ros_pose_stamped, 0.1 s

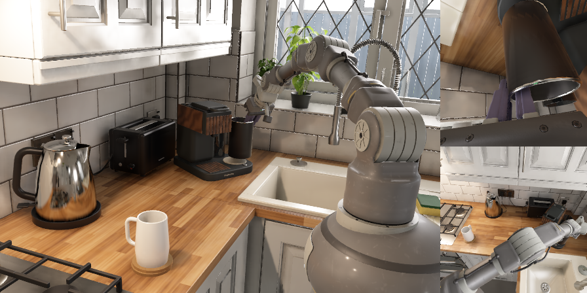R 522 -627 185, 47 -43 -77, 68 74 0, 13. Camera 40 925 564, 34 -89 -28, -93 -37 4
pose: {position: {x: 0.5218, y: -0.6274, z: 0.1846}, orientation: {x: 0.342, y: 0.877, z: -0.122, w: 0.315}}
gripper: {position: 0.0129}

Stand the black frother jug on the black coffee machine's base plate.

pose: {position: {x: 0.5382, y: -0.6297, z: 0.1710}, orientation: {x: 0.338, y: 0.877, z: -0.122, w: 0.318}}
gripper: {position: 0.0000}
